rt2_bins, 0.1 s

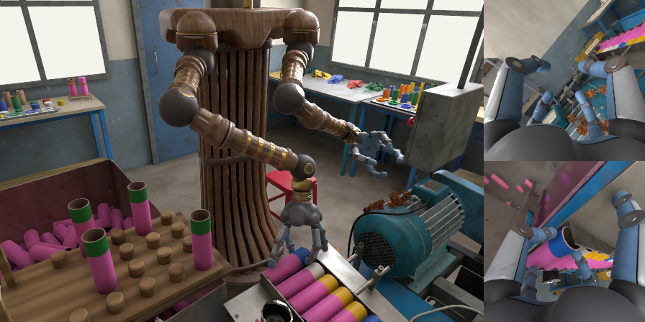R 715 -150 867, 33 -16 -93, 94 16 30, 46, tips 0 -33 178, 115 0 177, -1 33 179, -116 0 177. L 644 246 1085, 97 -26 0, -26 -97 0, 79, tips 0 50 179, 49 0 179, 0 -49 179, -49 0 179. Base. Camera 1322 -666 1598, -80 40 -45, 44 90 1

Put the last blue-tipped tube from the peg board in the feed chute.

0 128 128 127 128 128 128 212 128 125 128 128 128 128 127 133 130 128 128 128 128 128 128 128 128 128 152 128 128 128 128 128 128 128 128 128 128 128 128 128 128 128
